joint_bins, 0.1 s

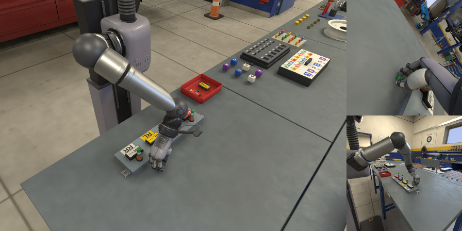R joints 127 33 31 104 87 76 -42, 497 -244 864, 0 0 -100, 18 -98 0, 7, tips 12 27 105, 20 47 106, 6 45 106, -8 34 55. Torso joints 714. Base. Camera 830 -577 1524, -49 55 -68, 72 69 4

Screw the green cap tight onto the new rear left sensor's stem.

129 128 128 128 128 128 128 0 128 130 127 128 128 128 128 127 128 128 128 127 128 128 128 128
